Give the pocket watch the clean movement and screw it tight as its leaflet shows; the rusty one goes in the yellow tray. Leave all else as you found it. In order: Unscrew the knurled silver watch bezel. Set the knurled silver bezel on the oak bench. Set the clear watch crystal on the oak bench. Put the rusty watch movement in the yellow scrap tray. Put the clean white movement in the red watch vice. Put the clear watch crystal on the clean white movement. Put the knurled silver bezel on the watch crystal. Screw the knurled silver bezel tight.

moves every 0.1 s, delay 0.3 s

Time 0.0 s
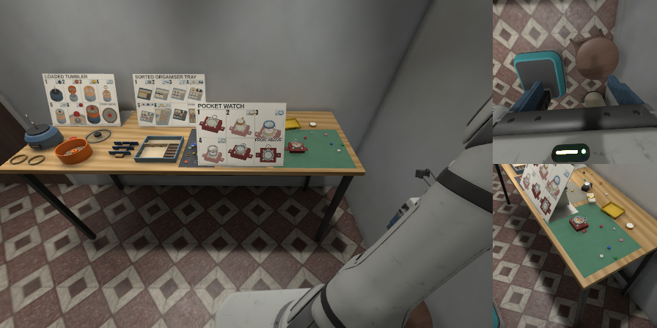C544 R625643331501600500600499505110e568523290

hold
B502500500
B506500500
B512500500
B519500500
B525500500
B531500500
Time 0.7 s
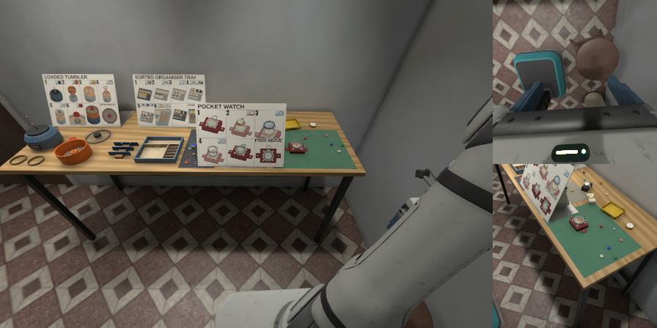C543 R625643331501600501600499505110e568523290

B537500500
B542500500
B546500500
B550500500
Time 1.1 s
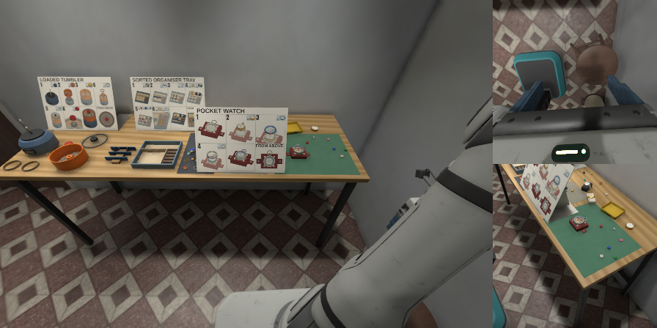C543 R625643331501600501600499505110e568523290

B553500500
B555500499
B557500499
B558500499
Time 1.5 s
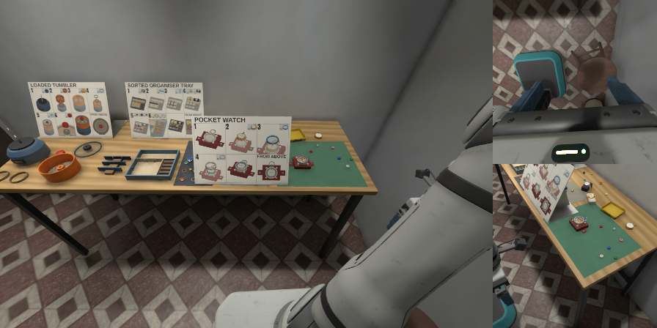C544 R625643331501600501600499505110e568523290

B558500499
B556500499
B555500499
B553500499
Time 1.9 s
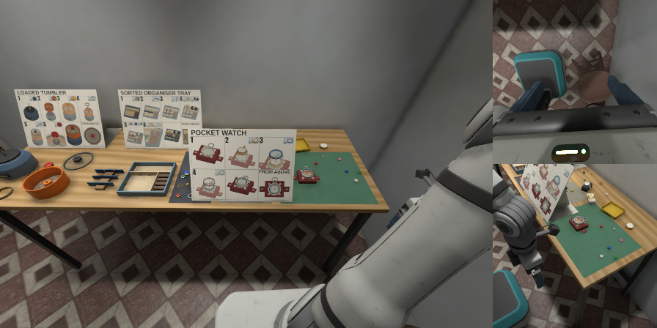C544 R625643330501600500600499505110e568523290

B549500499
B545500499
B541500499
B536500499
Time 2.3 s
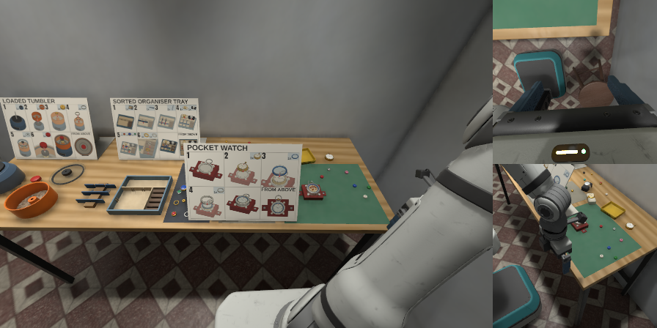C544 R625644330501600500600499505110e568523289

B530500499
B525500499
B518500499
B511500499
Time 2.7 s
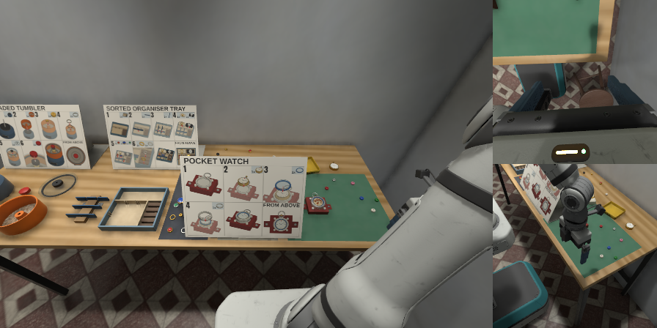C544 R625643330501600500600499505110e568523289

B505500499
hold
hold
hold
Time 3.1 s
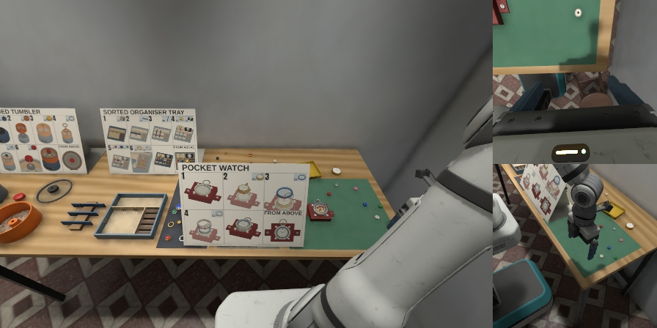C544 R625643331501600500600499505110e568523290

R492502506500502500496 B500500500
R482504512500505500489
R469507521500507500500
R460510527500510500481
R455512531500511500500
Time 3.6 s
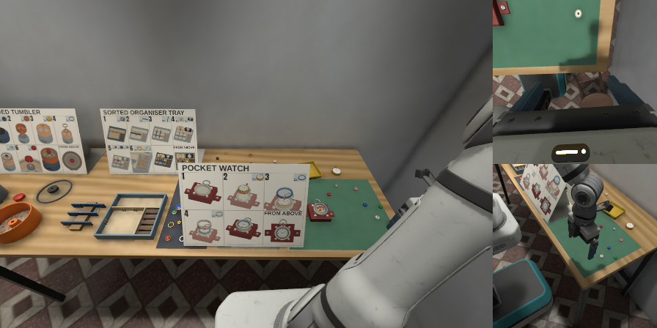C544 R623644332501600500600499503110e567523291

R453512533500512501491
R452512533500512501500
R452512533500512501491
R452512533500512500500
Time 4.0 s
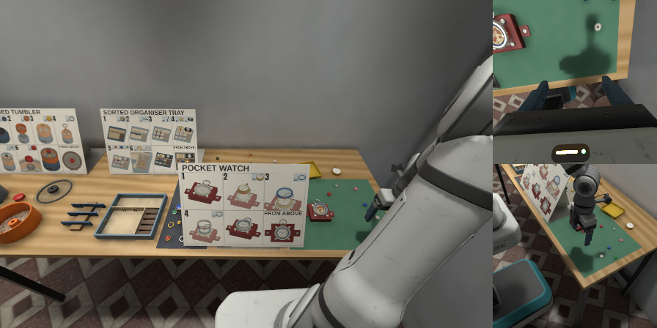C544 R607648344501600500599499488086e562523297

R453512533500512500493
R455513532500511500500
R460514528501510501500
R475517518501506501500
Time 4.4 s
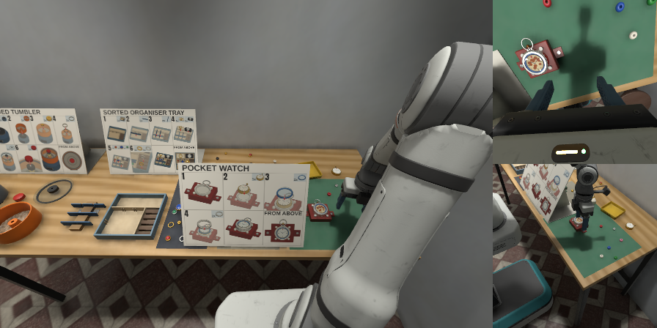C544 R587653358501600500596499471069e556525306

R490518507
R498512502
hold
R500500500
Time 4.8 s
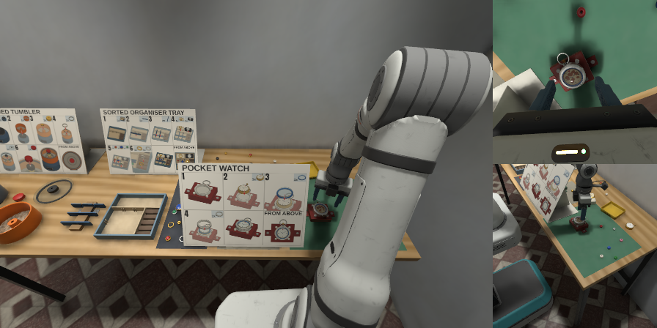C544 R573660367500600500592499460067e553528314

hold
hold
hold
R499506496
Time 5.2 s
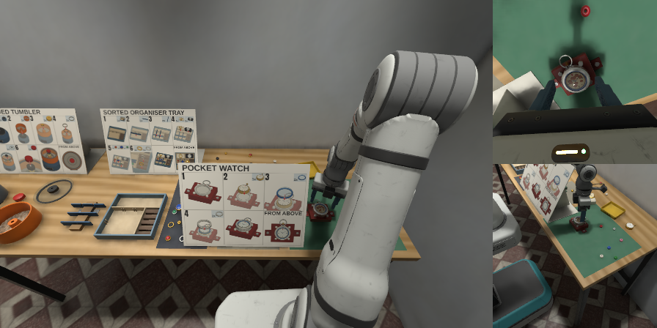C544 R573662367500600500592500460067e554529315

R498513494
R498515495
R499513498
hold
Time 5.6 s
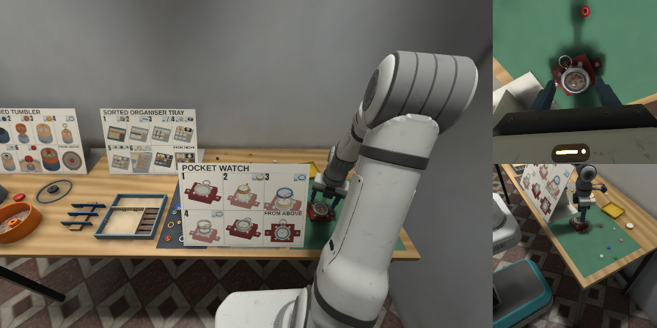C544 R573664366500600500592500460067e554530316

R500503500
R500500500
hold
R500499500500501500479
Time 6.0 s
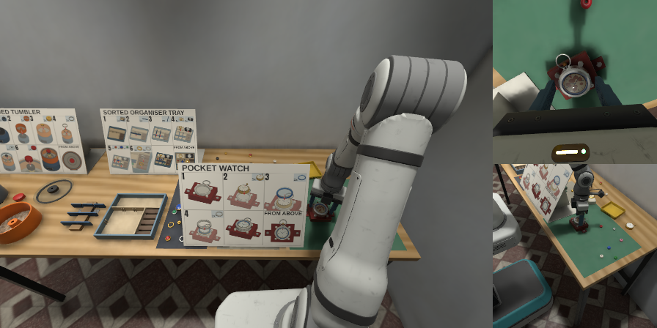C544 R572668366500600500592500460067e555531318

hold
R500500500500500500500
hold
hold
hold
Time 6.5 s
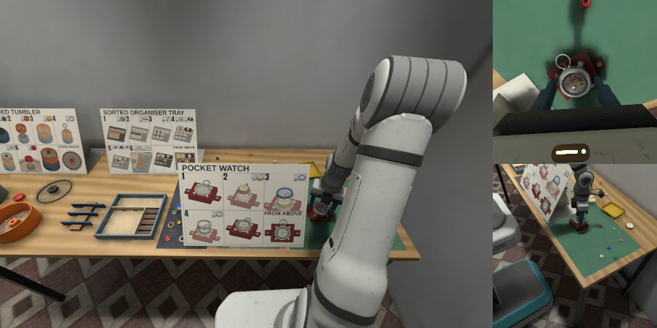C544 R572668366500600500592500460056e555531318

R500500500500498500500
R500500500500488500500
R500500500500475500500
R500500500500461500500
R500500500500452500500
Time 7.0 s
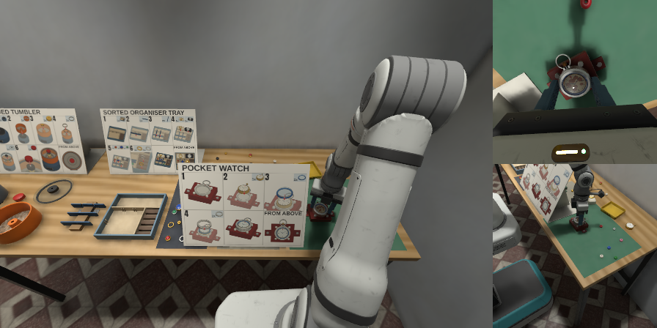C544 R572668366500600500592500462055e555531318

R500500500500447500500
R500500500500446501500
R500500500500446501500
R500500500500447501500
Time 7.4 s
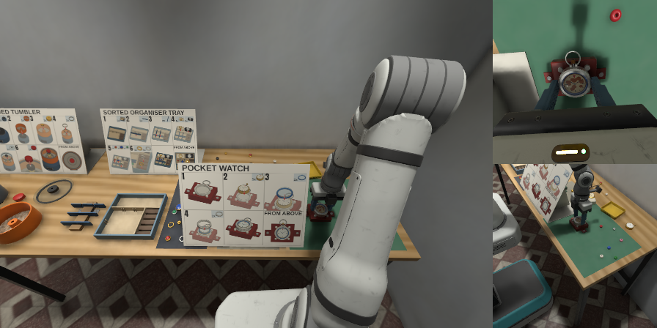C544 R572668366500600500598500519055e555531318

R500500500500447501500
R500500500500446501500
R500500500500446500500
R501500500500446500500
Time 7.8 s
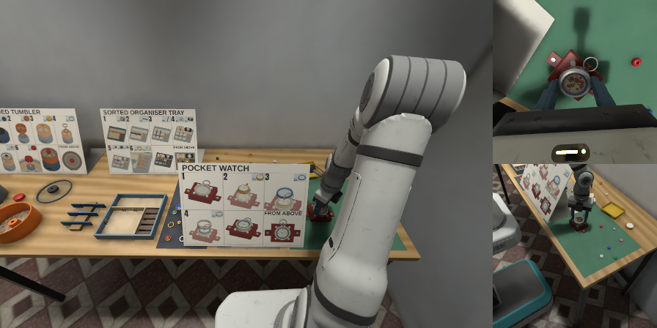C544 R572668366500600500557500582055e555531318

R501500500500446500500
R501500500500448500500
R500500500500456500500
R500500500500467500500
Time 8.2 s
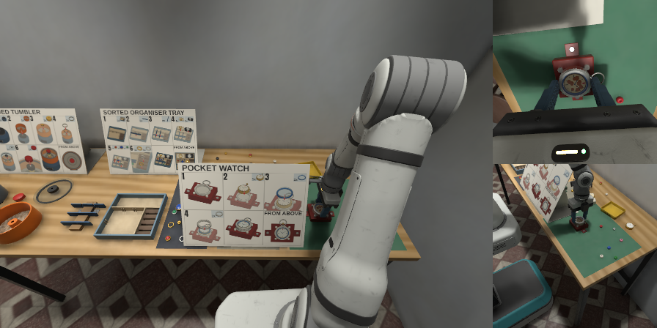C544 R572668366500600500483500599055e555531318

R500500500500481500500
hold
hold
hold
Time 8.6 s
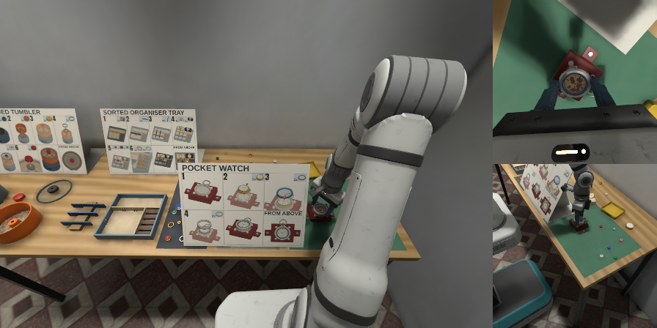C544 R572668366500600500432500574055e555531318

R500500500500500500510
R500500500500500500509
hold
hold
R500500500500506500500
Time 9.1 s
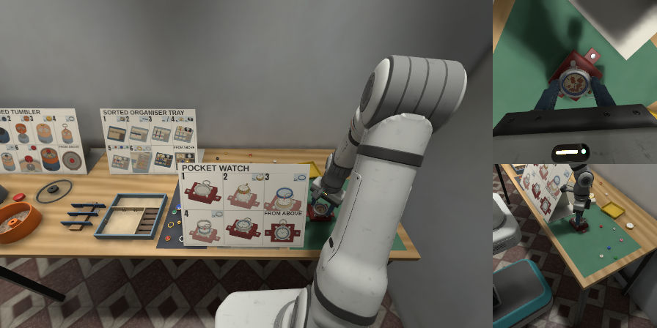C544 R572668366500600500430500572057e555531318

R500500500500517500500
R500500500500529500500
R500500500500541500500
R500500500500548500500
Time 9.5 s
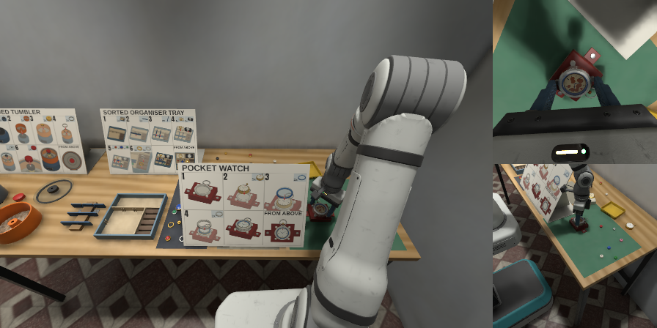C544 R572668366500600500435500576064e555531318

R500500500499550500500
R501500500499550499500
R501500500500550499500
R500500500500550499500
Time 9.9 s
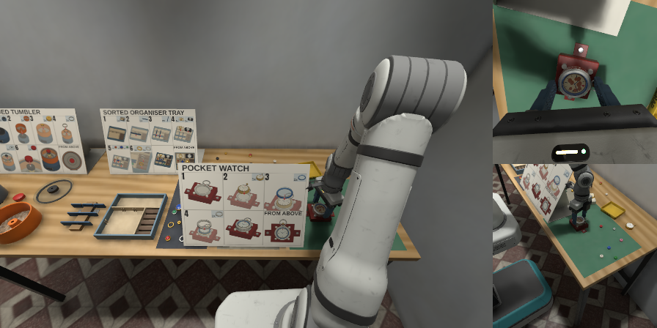C544 R572668366500600500489500599064e555531318

R500499499500550500500
R500499500500550500500
R500500500500550500500
R500500500500550500500
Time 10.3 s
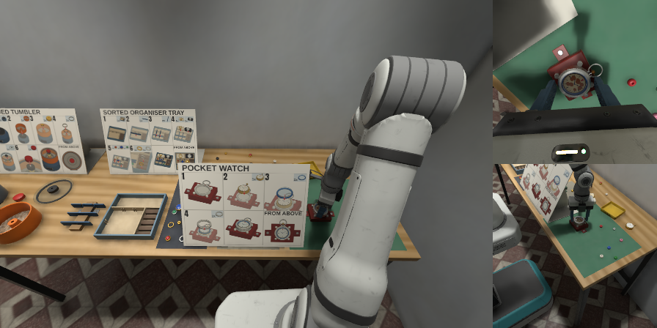C544 R572668366500600500557500582064e555531318

R500500500500550500500
R500500500500546500500
R500500500499537500500
R500500500499524500500
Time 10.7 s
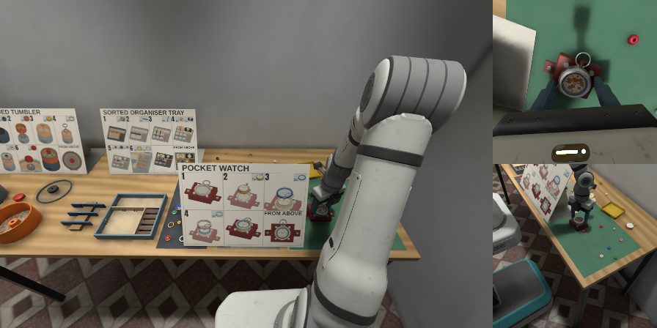C544 R572668366500600500597500524064e555531318

R500500500500511500500
hold
hold
R500499500500499500482
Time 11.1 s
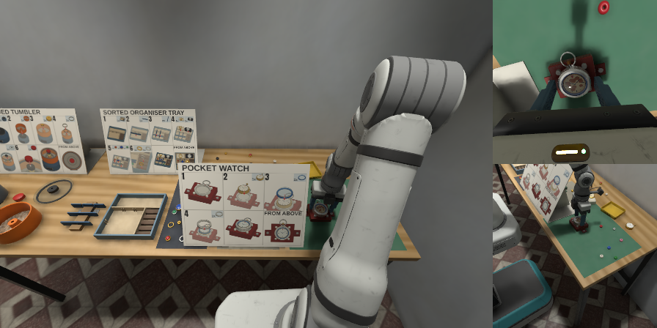C544 R572668366500600500598500478064e555531318

hold
hold
hold
hold
hold
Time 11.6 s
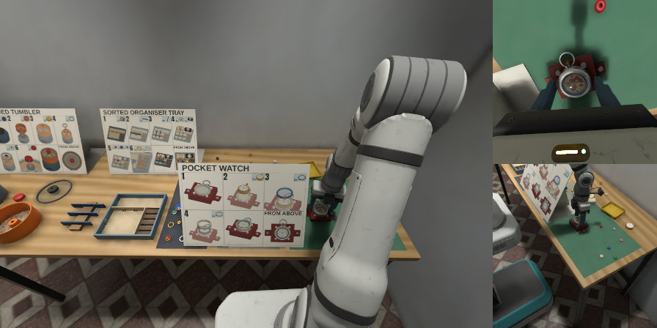C544 R572668366500600500597500478056e555531318

R500500500500495500500
R500500500500484500500
R500500500500471500500
R500500500500459500500
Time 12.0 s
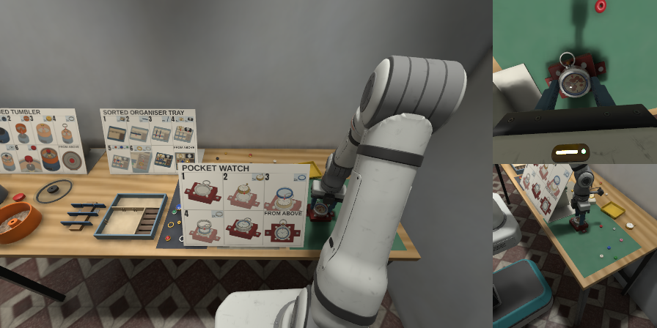C544 R572668366500600500598500480054e555531318

R500500500500452500500
R500500500500450500500
R500500500500450501500
R500500500500450501500
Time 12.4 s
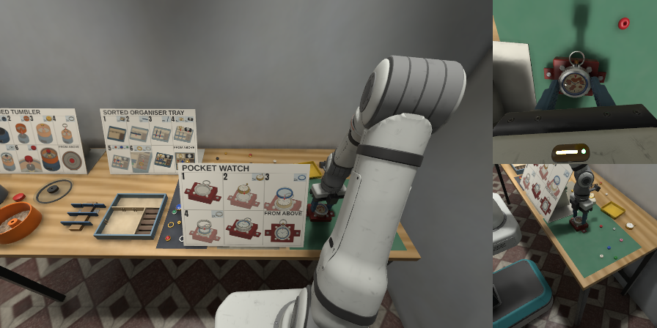C544 R572668366500600500594500533054e555531318

R500500500500450501500
R500500500500450501500
R501500500500450501500
R501500500500450501500
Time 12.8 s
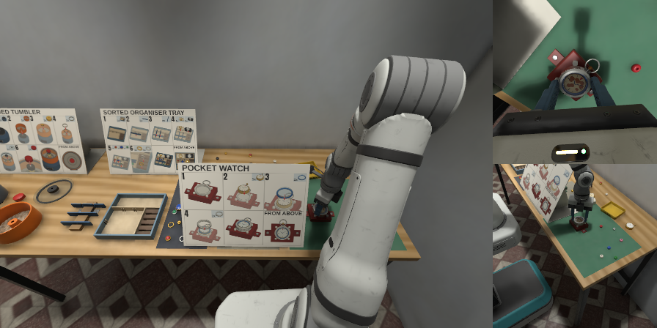C544 R572668366500600500549500587054e555531318

R501500500500450500500
R501500500500450500500
R501500500500454500500
R501500500500463500500
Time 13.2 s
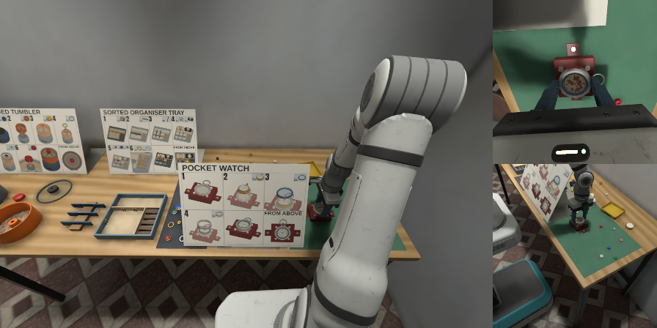C544 R572668366500600500480500598054e555531318

R500500500500476500500
R500500500500489500500
hold
hold
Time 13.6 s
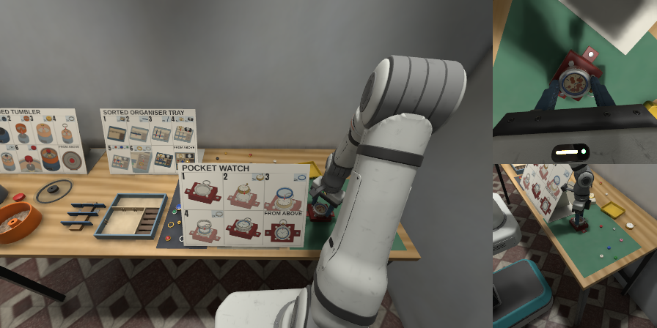C544 R572668366500600500433500574054e555531318

R500500500500500500510
hold
hold
hold
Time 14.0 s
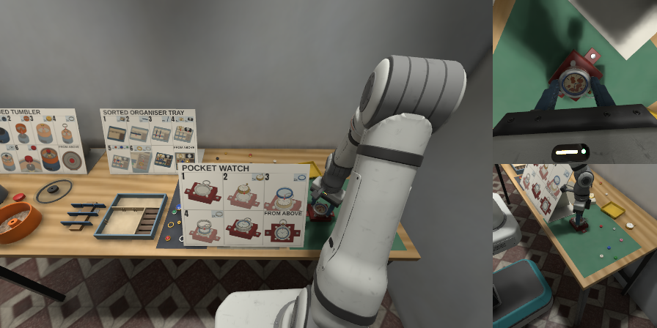C544 R572668366500600500431500572057e555531318

R500500500500502500500
R500500500500511500500
R500500500500523500500
R500500500500536500500
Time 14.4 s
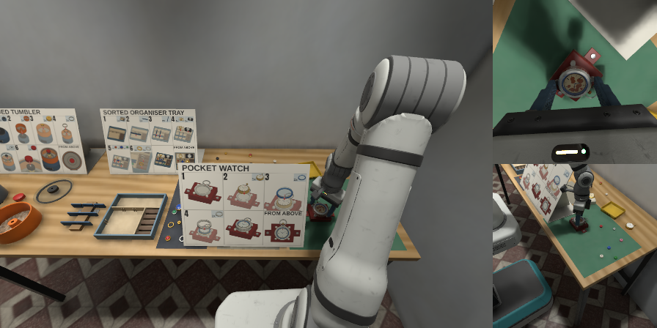C544 R572668366500600500431500573064e555531318

R500500500500545500500
R501500500500549499500
R501500500500550499500
R500500500500550500500
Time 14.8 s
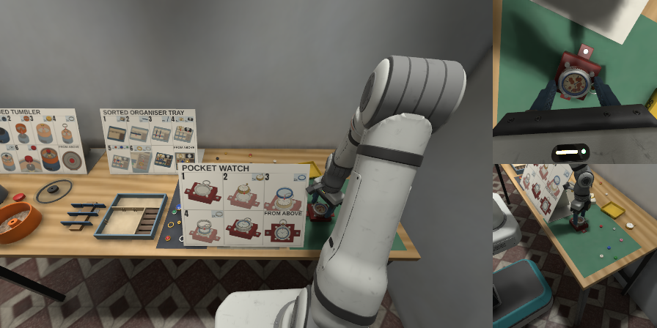C544 R572668366500600500471500596064e555531318

R499500500500550500500
R500499500499550500500
R500499500499550500500
R500500500500550499500
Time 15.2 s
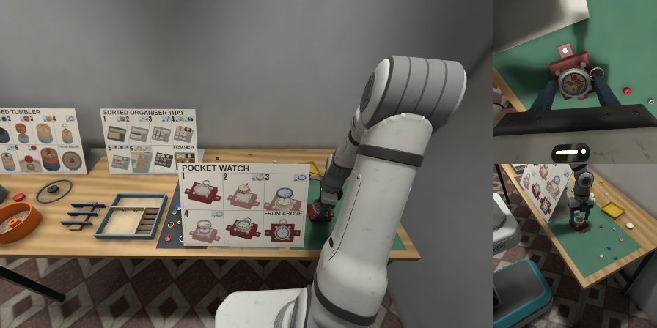C544 R572668366500600500542500591064e555531318

R500500499500550499500
R500500500500550500500
R500500500500549500500
R500500500500542500500
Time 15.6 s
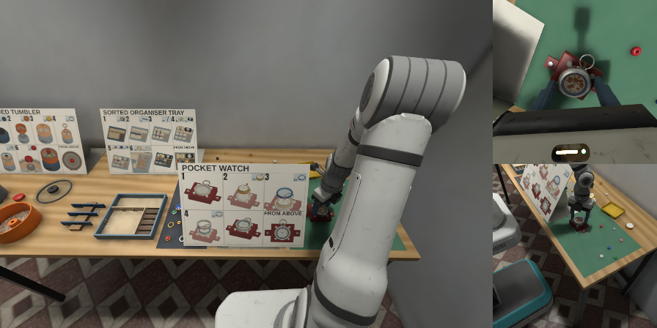C544 R572668366500600500591500541064e555531318

R500500500500531500500
R500500500500517500500
R500500500
R500499500500501500500
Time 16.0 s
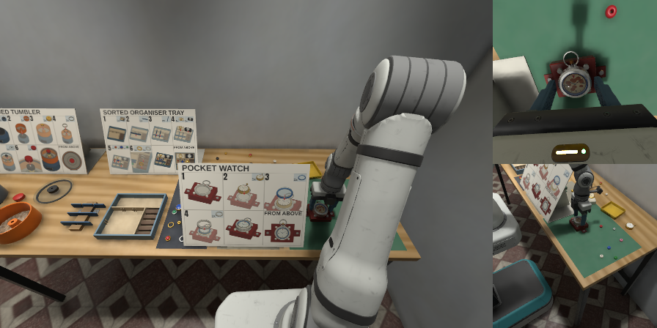C544 R572668366500600500598500482064e555531318

R500499499500500500482
hold
R500500500
hold
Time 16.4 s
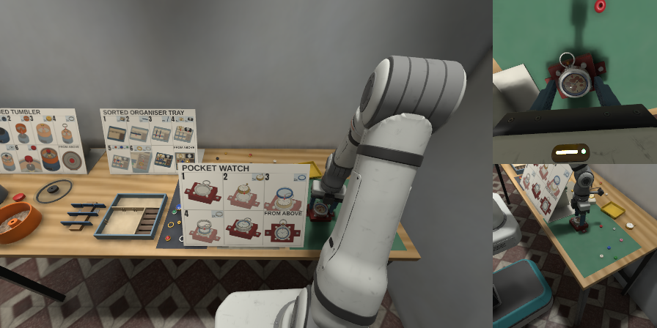C544 R572668366500600500597500477064e555531318

hold
hold
R500500500500498500500
R500500500500489500500
R500500500500477500500
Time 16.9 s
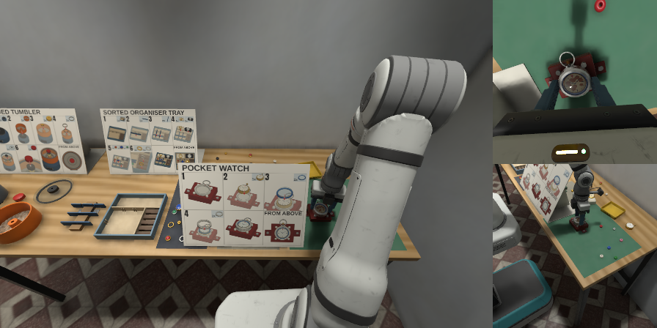C544 R572668366500600500597500477055e555531318

R500500500500464500500
R500500500500455500500
R500500500500451500500
R500500500500450501500
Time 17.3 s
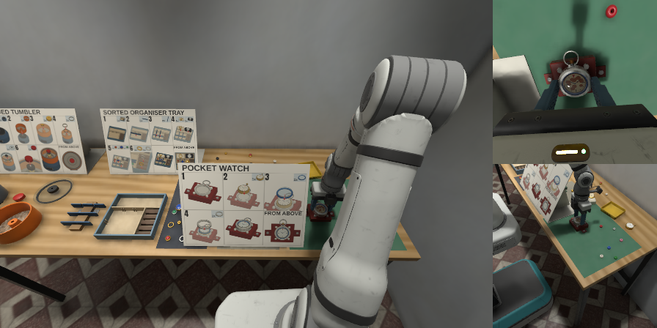C544 R572668366500600500600500507055e555531318

R500500500500450501500
R500500500500450501500
R500500500500450501500
R500500500500450501500
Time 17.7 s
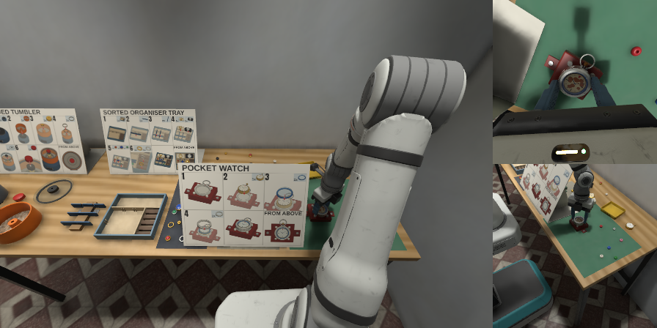C544 R572668366500600500571500571055e555531318

R500500500500450500500
R500500500500450500500
R500500500500450500500
R500500500500451500500
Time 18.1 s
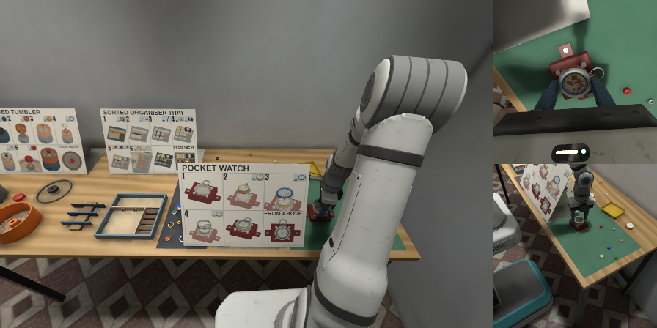C544 R572668366500600500506500600055e555531318

R500500500500459500500
R500500500500469500500
R500500500500483500500
hold
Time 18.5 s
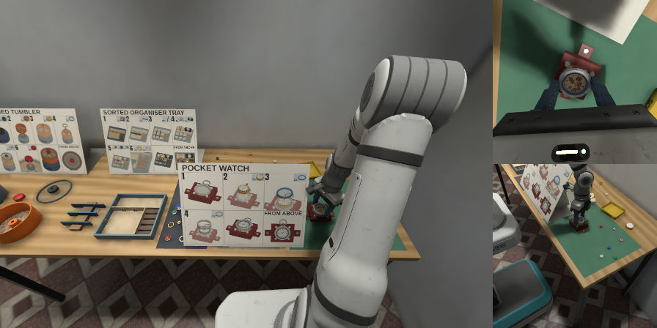C544 R572668366500600500443500582055e555531318

R500500500500499500500
hold
hold
R500500500500500500510
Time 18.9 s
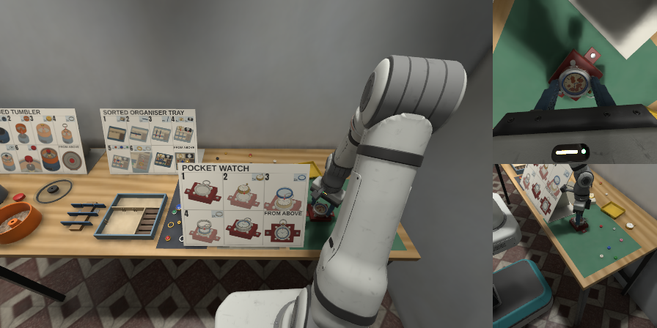C544 R572668366500600500431500572055e555531318

R500500500500500500509
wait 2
R500500500500502500500
R500500500500511500500
R500500500500523500500
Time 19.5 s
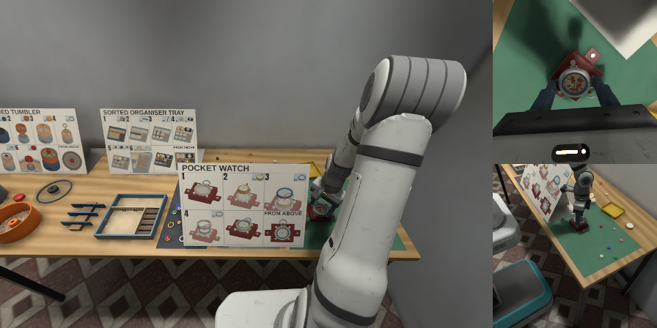C544 R572668366500600500431500572064e555531318

R500500500500536500500
R500500500500545500500
R500500500500549500500
R500500499500550500500
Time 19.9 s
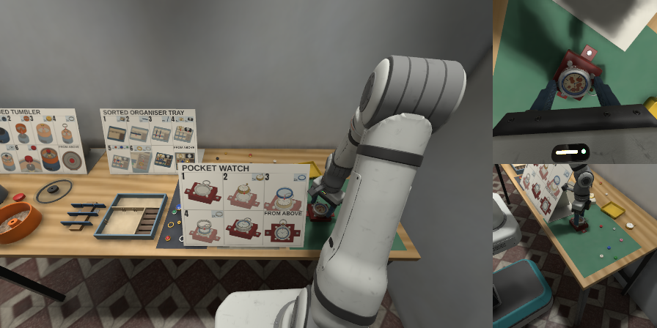C544 R572668366500600500455500590064e555531318

R500500499499550500500
R500499500499550500500
R500500501500550499500
R500500500500550499500
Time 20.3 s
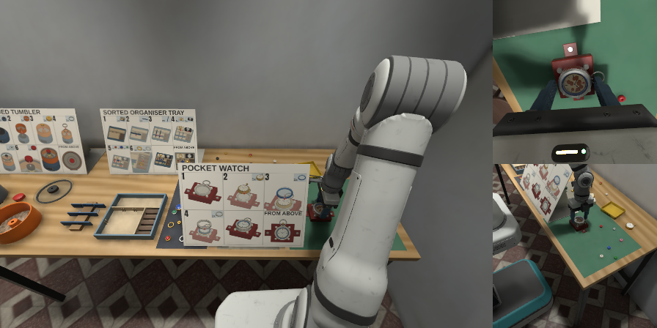C544 R572668365500600500525500597064e555531318

R500500499500550500500
R500499500500550500500
R500500500500550500500
R500500500500549500500
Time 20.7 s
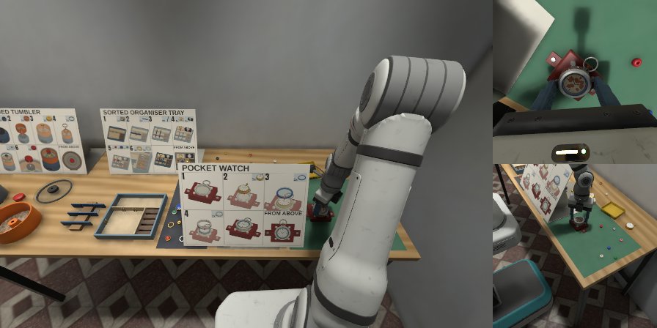C544 R572668366500600500583500556064e555531318

R500500500500541500500
R500499500499531500500
R500500500499517500500
R500500500500506500500
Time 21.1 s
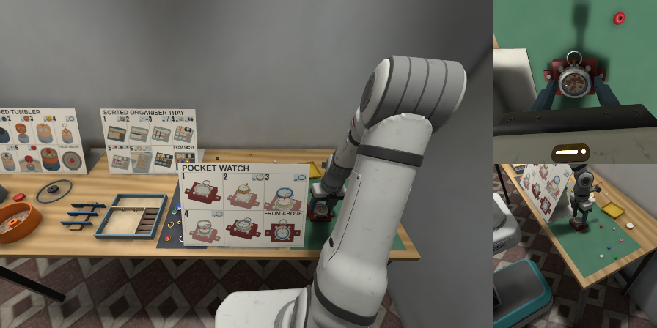C544 R572668366500600500600500492064e555531318

hold
R500499500500500500482
R500500500
hold
